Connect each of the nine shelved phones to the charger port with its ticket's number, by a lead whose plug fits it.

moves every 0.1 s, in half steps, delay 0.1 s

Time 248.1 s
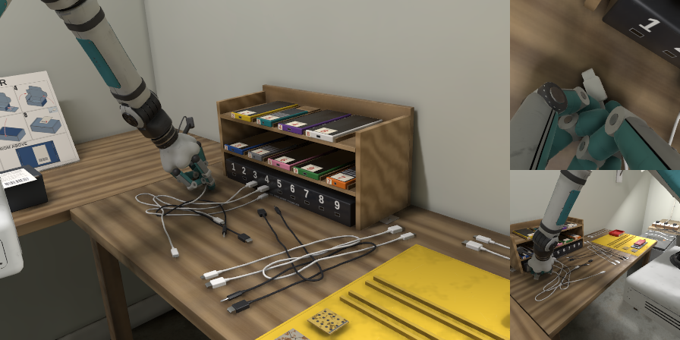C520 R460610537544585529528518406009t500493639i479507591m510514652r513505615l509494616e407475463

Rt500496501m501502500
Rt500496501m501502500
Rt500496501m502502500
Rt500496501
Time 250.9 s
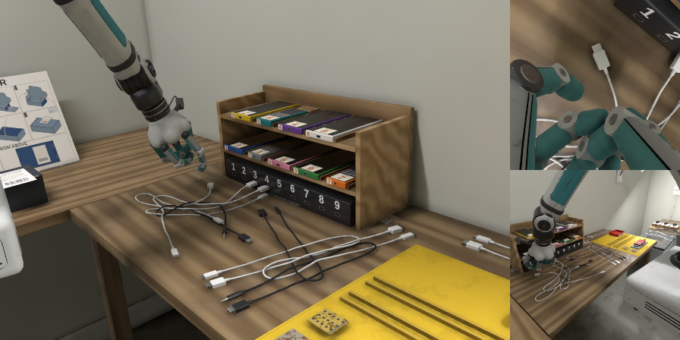C520 R453596532536590523535510407036t500470639i479507590m520528647r513504615l509493616e402465453

R492498493511498488500
R492498493512496491500
R491498491513496493500t500499501
R491498491514498496500
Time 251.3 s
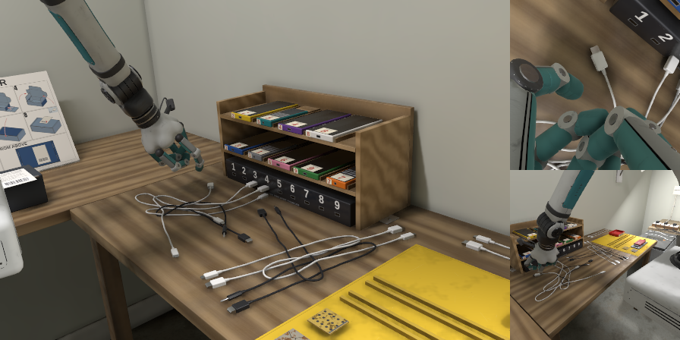C520 R452596531541586531538514409036t500470639i479507590m520528647r513504615l509493616e400464452

R493498492513498501500
R493498492511498504500t500499502
R493498492510498506500
R493498492508498507500t500499502
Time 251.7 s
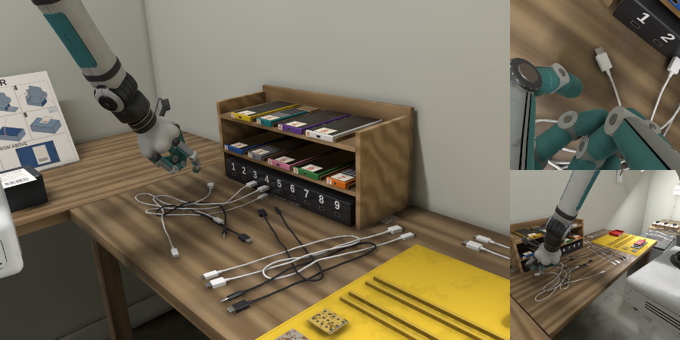C520 R450596529539583540539524411037t500468642i479507590m520528647r513504615l509493616e400462449

R493498492507498508500t500498502
R493498492507500508500
R494498490504500509500t500498502
R494498490502500508500t500498502
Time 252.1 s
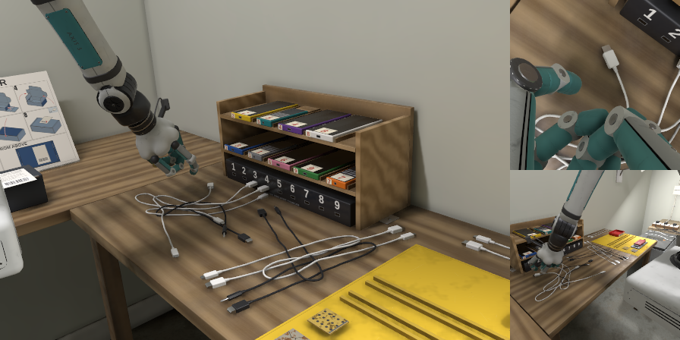C520 R448596528534584544538530413038t500466644i479507590m520528647r513504615l509493616e401461447

R493498492502500508500t500497502
R492498493503498511500
R493496492503498511500t500498501
R496496491502500508500
